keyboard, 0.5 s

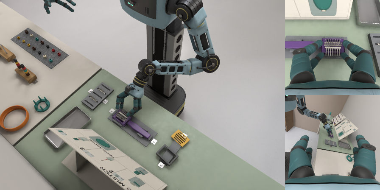R -419 775 1045, 62 15 -77, -66 -43 -62, 112, tips 19 -66 131, 19 66 131, -19 66 131, -19 -66 131. L -109 1011 601, -47 66 -59, -78 -1 62, 47, tips 19 32 131, 19 -31 131, -19 -31 131, -19 32 131. Base. Camera 1920, -2 83 56, 100 3 0

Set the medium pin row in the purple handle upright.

L> d3 f3 w4 k14 j12
